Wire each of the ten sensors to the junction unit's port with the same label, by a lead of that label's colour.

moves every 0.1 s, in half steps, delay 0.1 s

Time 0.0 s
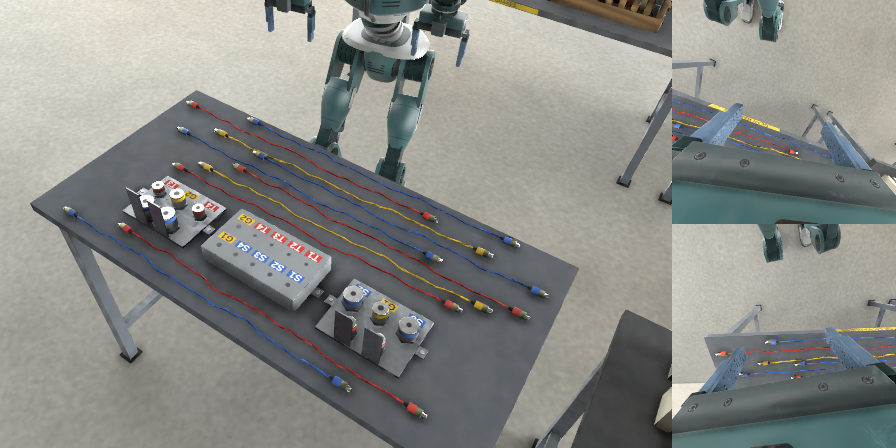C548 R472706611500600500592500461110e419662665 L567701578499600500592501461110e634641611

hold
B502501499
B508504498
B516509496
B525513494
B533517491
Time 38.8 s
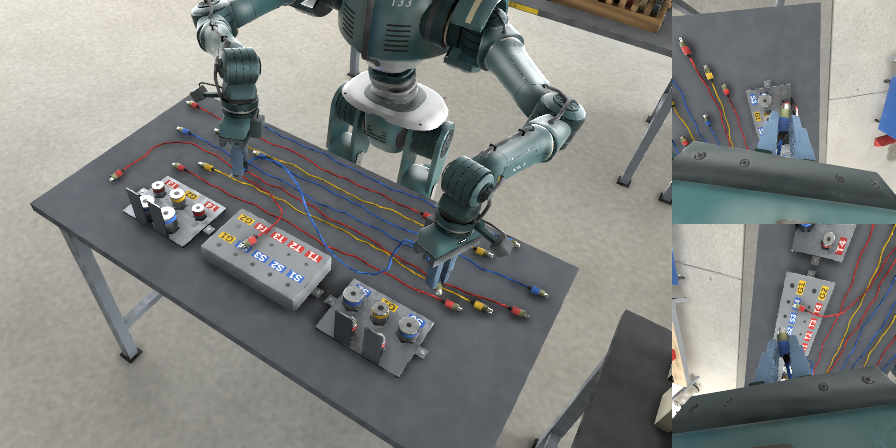C548 R453693460494599486519515597016e435658538 L542697398492599489422487438016e599658457

R468450520501556475500 L461436522522452510500
R466450519501558475500 L458438521522450512500
R463452517501558475500 L456440521522450512500
R460462518496558478500 L452452523519452513500
R448476522490558482500 L445468525511450516500
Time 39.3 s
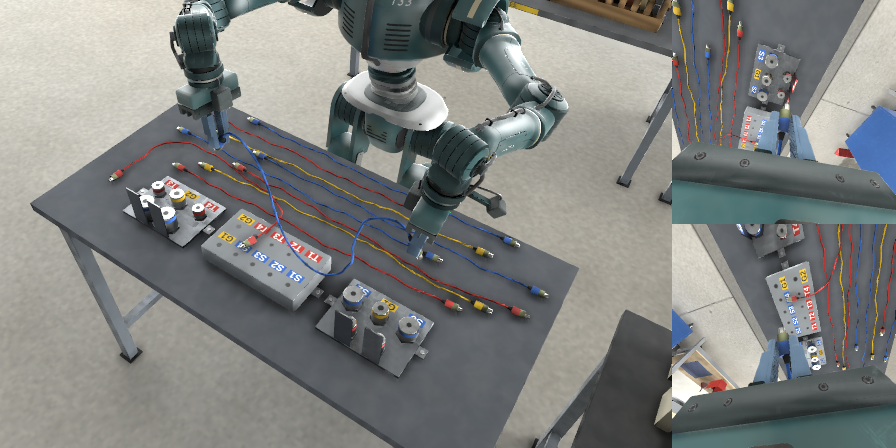C548 R444680465509598485568505574016e430654542 L531681403482598504457496410016e589652455

R437492525488558489500e455512553 L439488527505450517500
R428502526486560494500e452516562 L435500526501448518500
R424510527482562497500 L432510524499448519500e513518500
R423512529480562497500 L430510525497448518500e511516501
R423510529482560497500 L431508527497448518500e506512500
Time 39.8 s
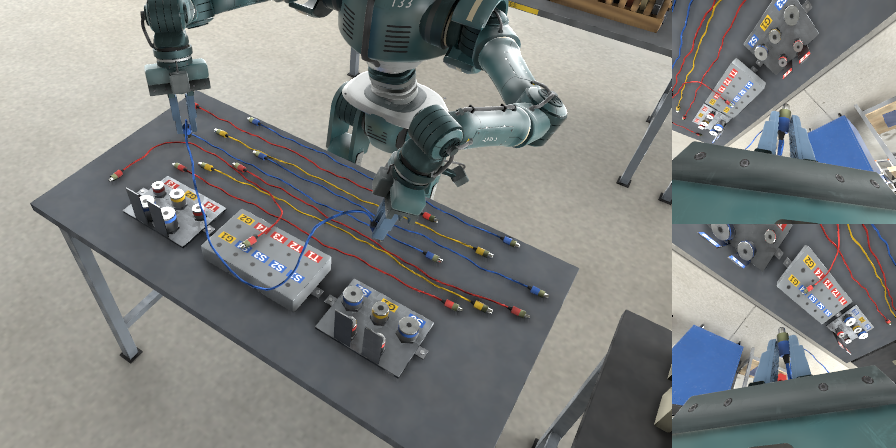C548 R426679471505594468596505527016e419658556 L515679410467594495502496400016e589654455

R421508530482560497500 L431508527497448520500
R423512529483560499500 L435512526497448520500
R423514529483560499500 L435514526499450517500
R431528529483554499500 L436526530497454518500
R447548526484544501500 L439548535496462516500
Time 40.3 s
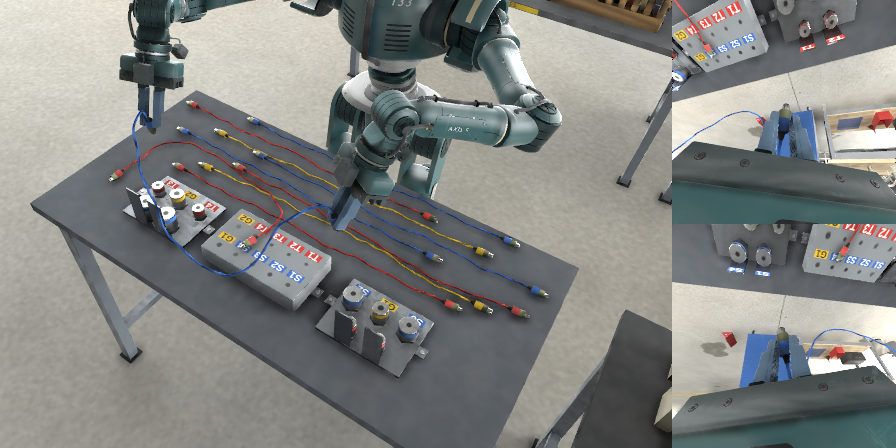C548 R406682479485588455596502473016e412663571 L497682417459588476547498412016e587658455

R469578524487532504500 L447578539494472514500
R489602518487522506500 L450602544493482512500e488548503
R498616515487516506500 L454616547493486512500e487554506
R501622516489514505500 L454620549493488511500e478560509
R501618516489512505500 L457618546493490511500e474562512
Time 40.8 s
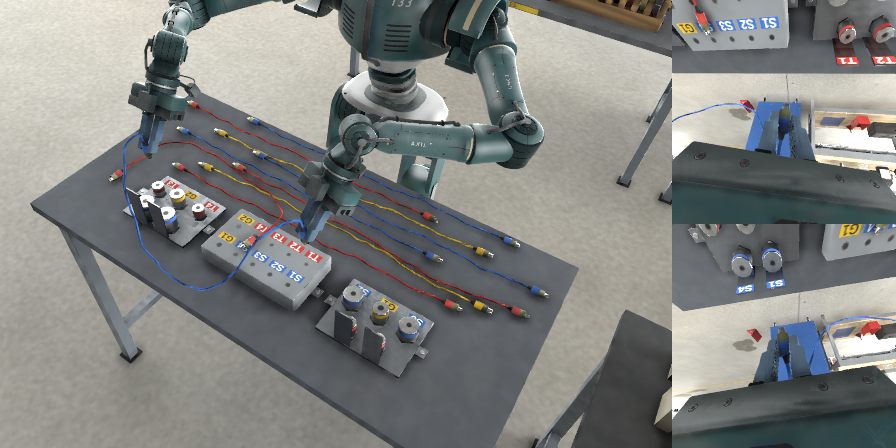C548 R400706484471582450587501450016e411675584 L484706428456582463565500424016e583668455

R500610515491510505500 L462612541492490509500e471560515
R501598510493508504500 L470602532494492508500
R500582506495506504500 L481586520
R501566502 L493574506
R498556499 L498566501498500501500
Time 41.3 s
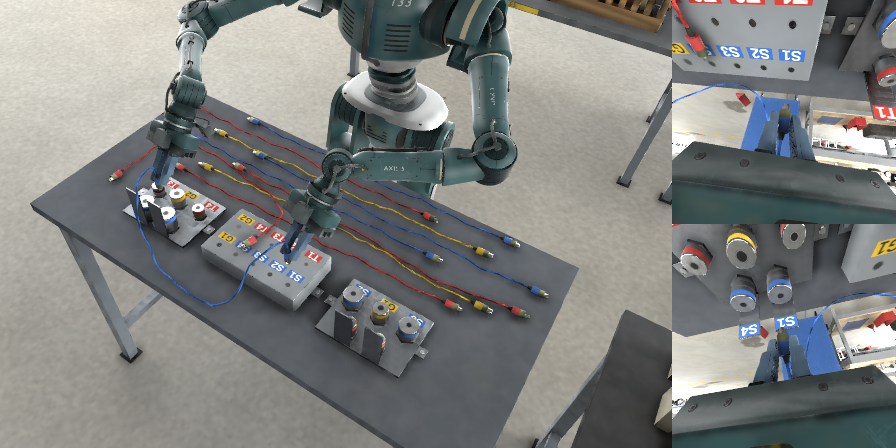C548 R400732487464577447583500444016e414686591 L476733436454577456569500428016e577683459

R498544499 L499554498
R499530498e503506497 L499536498
R500516500e501502498 L499520498
R500506500e499498498 L500508500
R500504500 L500504500
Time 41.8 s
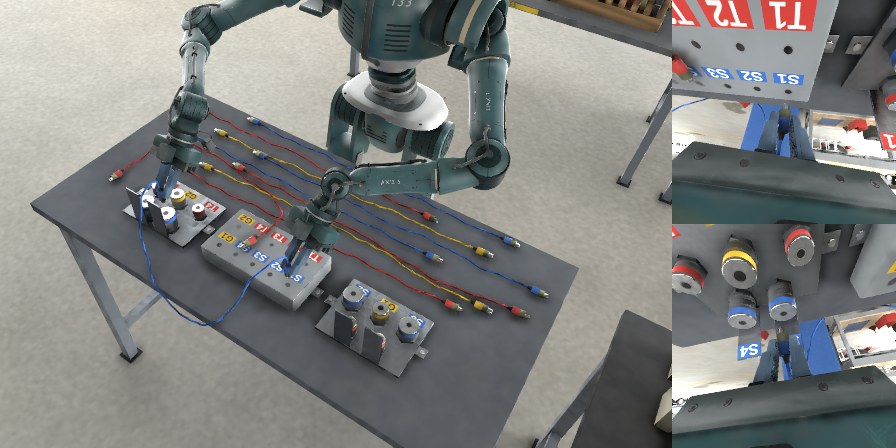C548 R400740487464577447583500444016e415690591 L475743435453576455569500428016e576689462

hold
R500500500 L500500500
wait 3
R501508496 L499506498
R502516493 L499514496
R502524491 L497520497
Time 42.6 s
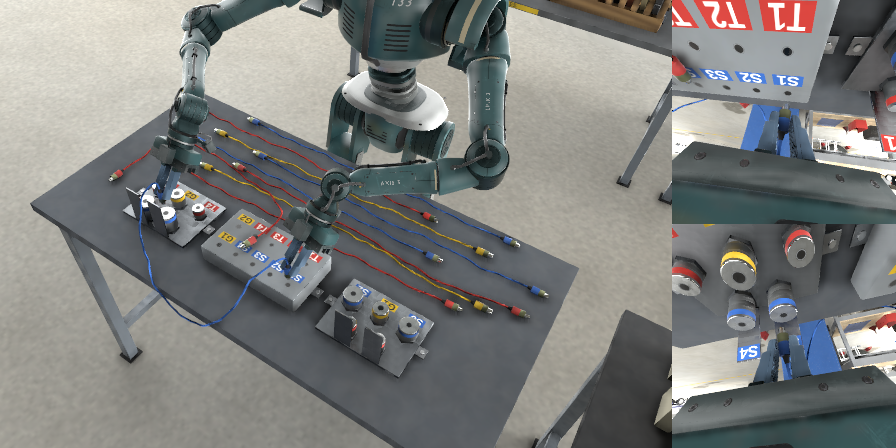C548 R400742486464577447583500444016e415690590 L475744435454576455569500428016e575690462

R502526491 L497522497
R501524496 L498522499
R502520499 L500520500
R500516500 L500516500
R500512500 L500512500e498498499
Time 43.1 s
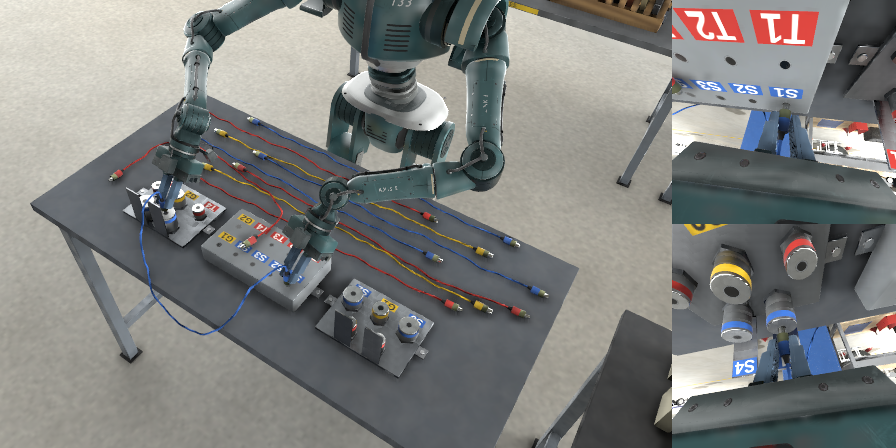C548 R401748485464577447583500444016e417692588 L475749435453576455569500428016e574692463

R498510501
hold
hold
R498512501 L500514500
R498520501 L500520500
R498526501 L500524500
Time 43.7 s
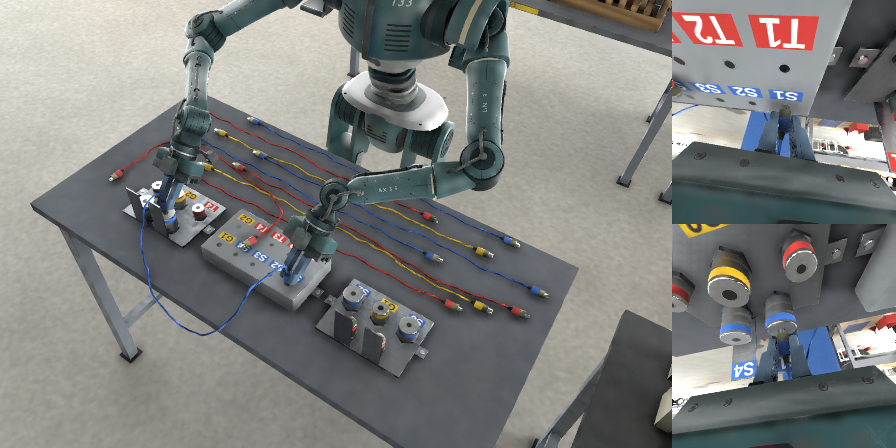C548 R401748485464577447583500444016e417693588 L475750435453576455569500428016e574692463

R498530501 L500528500
R498534501 L500534500
R498540501 L500532500
L500532500
R498536501
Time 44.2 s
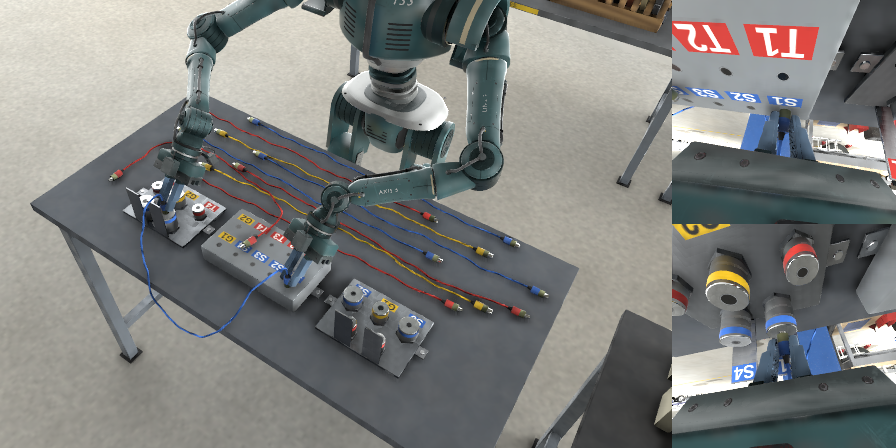C548 R401750485463575445583500444016e418694588 L475752435452575454569500428016e574693464

hold
hold
R498522501 L500524500
R498512501 L500514500
R499502502 L500504500
R499494502 L500496500
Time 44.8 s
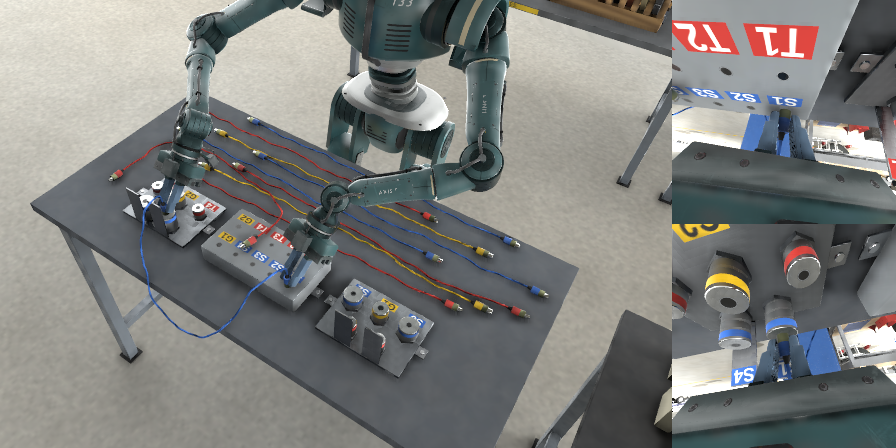C548 R401750484464576446583500444016e418695588 L475752435452575455569500428016e574693464

R501492502 L500494500
hold
hold
R501492502501500502510 L500494500500500500510
hold
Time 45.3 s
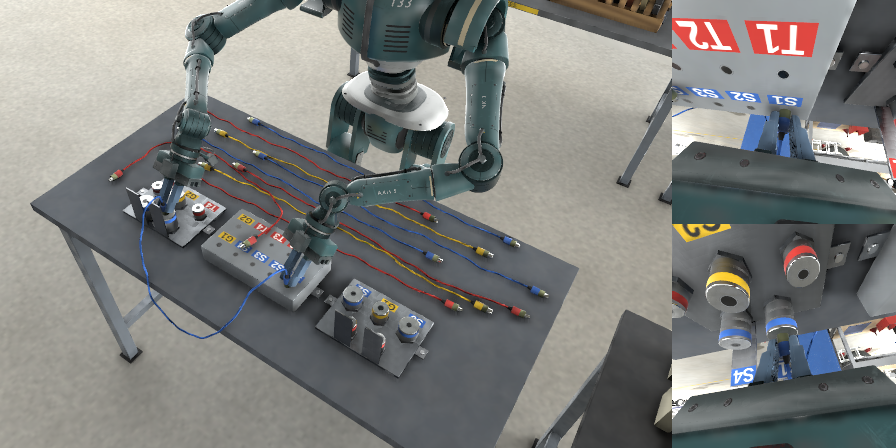C548 R400750484464577447583500444016e418694588 L475752435454577456569500428016e574693464

R501494502500500500500
hold
R501496504502498499500 L506496505501502498500
R508482514504492499500 L514482511501508498500
R517466528507484496500 L521464523505516494500
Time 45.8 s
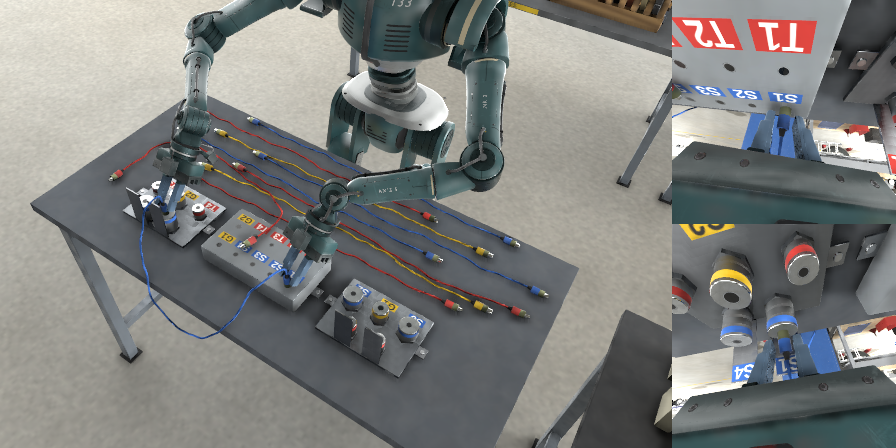C548 R401749485465577447583501445026e417694588 L475750435454577456568500427026e574692463

R521450544511474495500 L529450535507526489500
R513448552517466495500 L523446543508536485500
R500458556522460496500 L511456545507542481500e509448481
R486472556524456495500 L497466545508546477500
R477480557524456495500 L489472541507546475500
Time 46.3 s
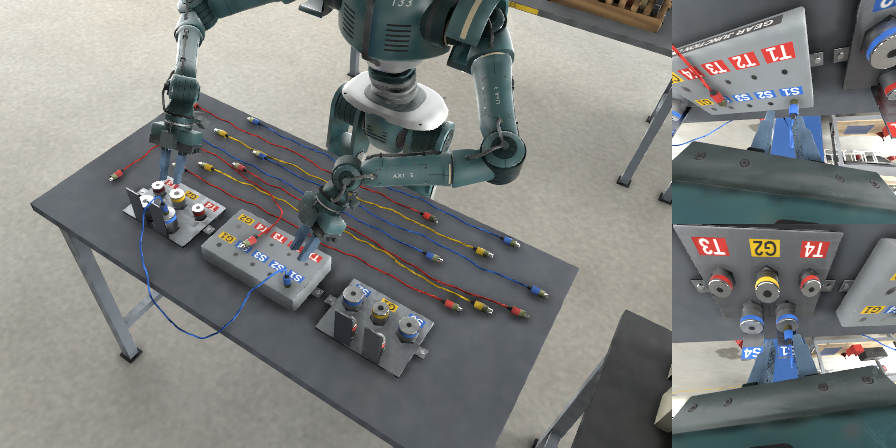C548 R403737497482585451595503470026e413683598 L480738445453585474545497411026e581682459

R473482558524456497500 L487474541505546475500
R473482556524454497500 L487474541506546477500
R473482556524454497500 L487474541506546477500
R473482556525456499500 L488474537506546477500
R474488552524456503500 L489480533499546477500
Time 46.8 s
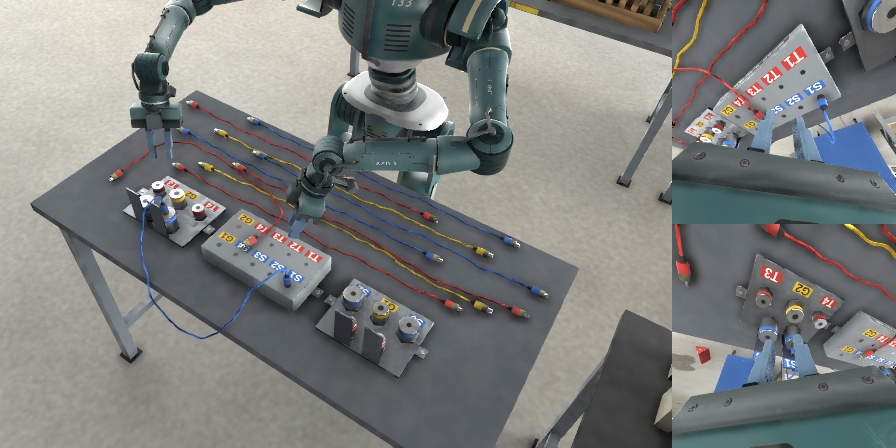C548 R396732512501594467599503511026e410675604 L477731456467594496504497400026e572674457

R475494541519456509500e494480495 L491486526492546479500
R476504532517456516500e496486495 L491494519486546481500
R476510524515456521500 L491500513480544483500
R479514519513456523500 L488504510477544486500
R478514517512456526500 L488504510475544487500
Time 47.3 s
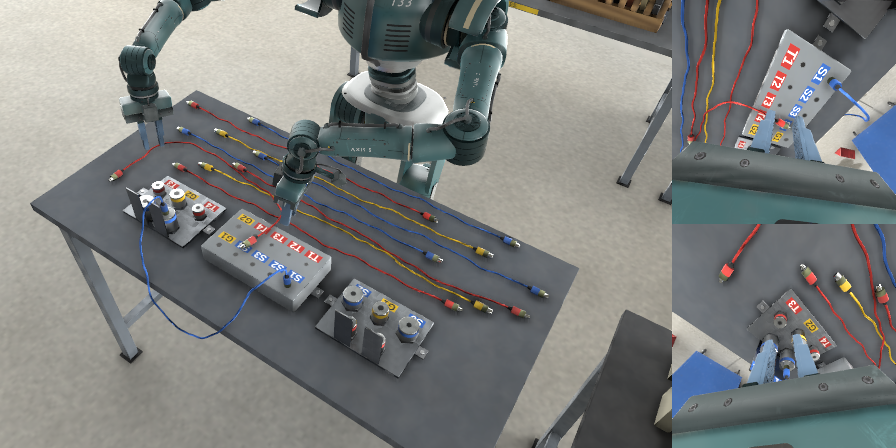C548 R390733521499599483587510549026e410672604 L475729462483598496463489408026e560669458

R478512517512458526500 L488502508477544486500
R478512517512458526500 L490502507477544486500
R477512515511458524500 L490504507475544487500e467480510
R477512515511456524500 L488504508475544487500
R477512515511456524500 L486502508477546486500
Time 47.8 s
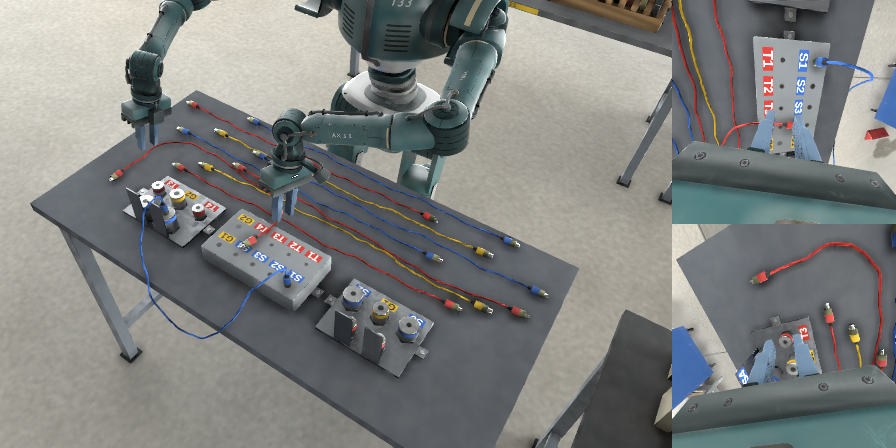C548 R384736526481598489558520579026e410672605 L472730464490597479428479434026e551666461

R477512515512458526500 L486500508477544486500
R477512515512458526500 L488502508477544486500
R479512515511458524500 L486502508475544487500
R479512515511458524500 L486502510475546487500
R479510513511458524500 L486500510477544486500
